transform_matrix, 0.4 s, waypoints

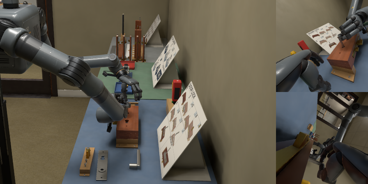R 530 137 135, 79 60 -11, -58 80 16, 0, tips 18 32 108, 24 51 108, 6 45 63, -14 43 56. L 547 292 89, 18 -31 -93, -76 56 -33, 64, tips 17 -6 124, 27 -87 125, 6 -87 124, -13 -40 67. Base. Camera 586 -1481 826, 0 93 -37, 100 1 3
right matrix: -0.189 -0.580 0.792 0.530 0.062 0.798 0.599 0.137 -0.980 0.163 -0.115 0.135; gripper: 0.000; thumb: 0.018 0.032 0.108; index: 0.024 0.051 0.108; middle: 0.006 0.045 0.063; ring: -0.014 0.043 0.056
left matrix: -0.631 -0.756 0.175 0.547 -0.763 0.564 -0.315 0.292 0.139 -0.332 -0.933 0.089; gripper: 0.064; thumb: 0.017 -0.006 0.124; index: 0.027 -0.087 0.125; middle: 0.006 -0.087 0.124; ring: -0.013 -0.040 0.067
base: 0.000 0.000 0.000

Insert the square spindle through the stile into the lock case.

right matrix: -0.190 -0.579 0.793 0.530 0.062 0.799 0.599 0.137 -0.980 0.163 -0.116 0.129; thumb: 0.019 0.037 0.106; index: 0.024 0.046 0.105; middle: 0.006 0.045 0.064; ring: -0.013 0.043 0.056
left middle: 0.006 -0.088 0.124
